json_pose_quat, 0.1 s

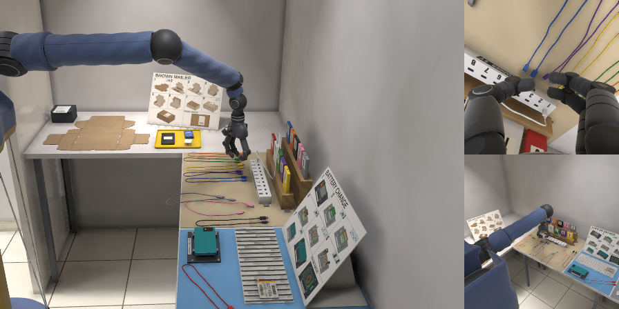R 311 -1075 99, 0 -2 -100, 81 59 -1, 21, tips 0 -22 159, 15 20 160, -15 21 160. Base. Camera -1654 -1014 1012, 91 -2 -42, -1 -100 3
{"arm": {"position": [0.311, -1.075, 0.099], "rotation": [0.006, 0.454, 0.891, -0.008], "gripper": 0.021, "thumb": [0.000, -0.022, 0.159], "index": [0.015, 0.020, 0.160], "middle": [-0.015, 0.021, 0.160]}, "base": [0.000, 0.000, 0.000]}

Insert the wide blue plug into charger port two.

{"arm": {"position": [0.311, -1.075, 0.079], "rotation": [0.002, 0.629, 0.777, -0.004], "index": [0.015, 0.021, 0.160], "middle": [-0.015, 0.020, 0.160]}, "base": [0.000, 0.000, -0.001]}
